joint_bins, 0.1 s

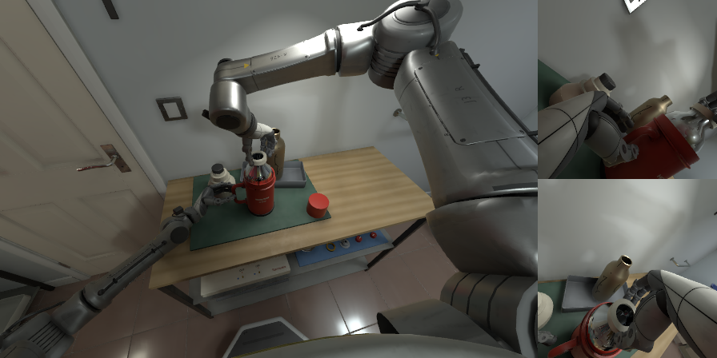R joints 106 39 -93 96 -101 94 -56, 600 -70 1126, 0 1 -100, 68 -74 -1, 56, tips 13 15 134, 25 87 135, 7 86 135, -11 80 131. L joints 20 39 -45 107 78 -2 54, 601 37 964, 1 -100 0, -100 -1 0, 30, tips 15 -28 134, 25 -73 135, 7 -74 135, -11 -74 131. Torso joints 798. Base. Head -11 46. Camera 135 -15 1498, 68 -14 -72, -19 -98 0

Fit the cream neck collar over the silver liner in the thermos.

129 127 129 125 129 129 126 152 127 124 128 128 132 128 128 131 128 128 132 128 128 128 128 128 128 128 128 74 128 128 128 128 128 128 128 128 128 128 128 128 128 128 128 128 128 128
